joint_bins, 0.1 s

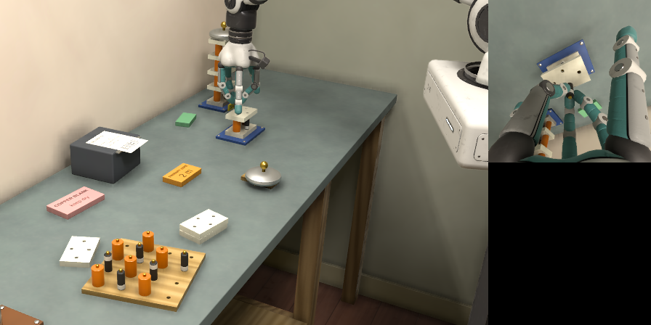R joints 45 66 60 1 55 -34, 549 -483 98, 0 2 -100, 98 -20 0, 7, tips 0 -12 146, 100 -33 140, 7 9 147, -6 8 146, -89 -29 145. Torso joints 778. Camera 437 1116 673, 5 -90 -43, -100 -8 5

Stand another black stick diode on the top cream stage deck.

128 129 128 128 128 128 0 128 128 128 128 128 128 128 128 128 128 128 128 128 128 128 128
